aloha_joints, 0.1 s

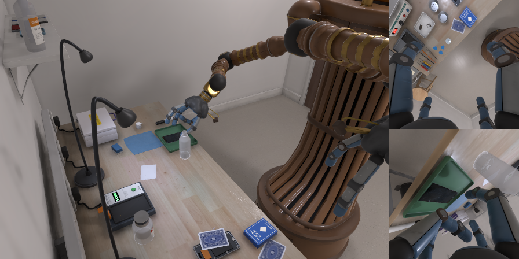R joints 75 64 -100 129 25 -74 60, 701 -314 819, 71 -4 -70, 70 -4 71, 21, tips 0 34 122, 50 0 179, 0 75 179, -49 0 179. L joints -23 109 80 96 -110 -98 14, 623 499 1109, 0 0 -100, 0 -100 0, 195, tips 0 110 179, 110 0 179, 0 -110 179, -110 0 179. Torso joints 198. Camera 1175 676 1552, -41 -72 -56, -87 49 1
[-0.402, 1.897, 1.392, 1.682, -1.916, -1.702, 0.238, 1.00, 0.000, 0.110, 0.179, 0.110, 0.000, 0.179, 0.000, -0.110, 0.179, -0.110, 0.000, 0.179, 1.302, 1.117, -1.741, 2.248, 0.433, -1.293, 1.045, 0.11, 0.000, 0.034, 0.122, 0.050, 0.000, 0.179, 0.000, 0.075, 0.179, -0.049, 0.000, 0.179, 0.198]

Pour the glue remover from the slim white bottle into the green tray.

[-0.402, 1.896, 1.393, 1.683, -1.914, -1.701, 0.238, 1.00, 0.000, 0.110, 0.179, 0.110, 0.000, 0.179, 0.000, -0.110, 0.179, -0.110, 0.000, 0.179, 1.295, 1.131, -1.720, 2.376, 0.414, -1.372, 1.078, 0.11, 0.000, 0.034, 0.122, 0.050, 0.000, 0.179, 0.000, 0.075, 0.179, -0.049, 0.000, 0.179, 0.199]
